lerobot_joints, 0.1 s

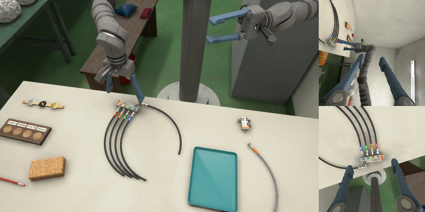R joints 66 24 -54 63 102 -125 -94, 668 -234 89, 1 0 -100, -24 -97 0, 124. L joints 51 56 -58 115 -47 13 21, 571 65 323, 47 -88 4, -3 3 100, 50. Camera 1228 13 753, -61 -13 -78, -16 99 -4
{"right_j1.pos": 65.9, "right_j2.pos": 24.2, "right_j3.pos": -53.9, "right_j4.pos": 62.8, "right_j5.pos": 101.7, "right_j6.pos": -124.6, "right_j7.pos": -94.1, "right_grip.pos": 100, "left_j1.pos": 51.1, "left_j2.pos": 55.7, "left_j3.pos": -58.5, "left_j4.pos": 115.0, "left_j5.pos": -47.0, "left_j6.pos": 12.7, "left_j7.pos": 21.0, "left_grip.pos": 40}

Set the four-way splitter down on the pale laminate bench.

{"right_j1.pos": 71.6, "right_j2.pos": 25.0, "right_j3.pos": -55.0, "right_j4.pos": 63.9, "right_j5.pos": 110.9, "right_j6.pos": -132.6, "right_j7.pos": -87.6, "right_grip.pos": 100, "left_j1.pos": 51.2, "left_j2.pos": 55.7, "left_j3.pos": -58.5, "left_j4.pos": 115.0, "left_j5.pos": -47.0, "left_j6.pos": 12.6, "left_j7.pos": 21.0, "left_grip.pos": 40}
